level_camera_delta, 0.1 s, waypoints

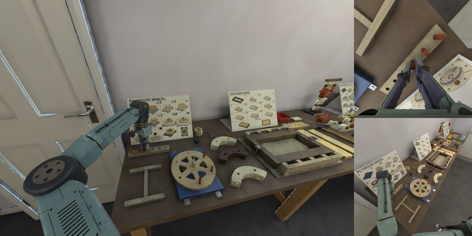R -182 485 525, 0 100 0, -79 0 61, 9. Base. Camera 534, 0 49 87, 100 0 0

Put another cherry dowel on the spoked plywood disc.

R501481499500500499498 B500500500
